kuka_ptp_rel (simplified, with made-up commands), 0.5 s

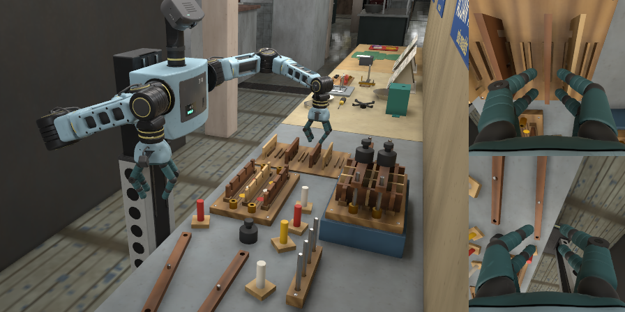R joints 103 114 -82 119 -85 110 -15, 273 -500 217, 0 0 -100, -94 -34 0, 38, tips 19 -27 131, 19 27 131, -19 27 131, -19 -27 131. L joints 104 61 -113 93 -83 79 30, 497 333 98, -1 -1 -100, 100 0 -1, 28, tips 19 22 131, 19 -22 131, -19 -22 131, -19 22 131. Torso joints 686. Base. Camera 797 -1253 693, -36 85 -39, 92 39 0

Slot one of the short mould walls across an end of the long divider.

R: GRIP(38.1)
L: PTP_REL {A1 -0.94, A2 -0.08, A3 -0.14, A4 -0.09, A5 -0.60, A6 -1.01, A7 0.03}
L: GRIP(28.0)
